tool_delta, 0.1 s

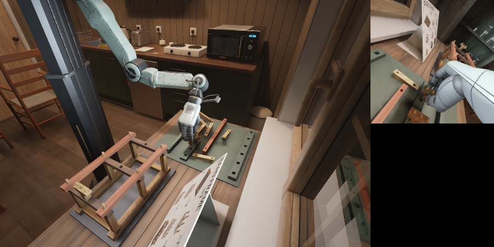R 20 545 664, -1 100 -2, -50 -3 -87, 12, tips 19 38 148, 31 69 150, 7 70 150, -14 45 71. Base. Camera 594, -1 57 82, 100 2 0

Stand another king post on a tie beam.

R500500496500500500488t502521493i498488496m500490496r500501500 B500500500
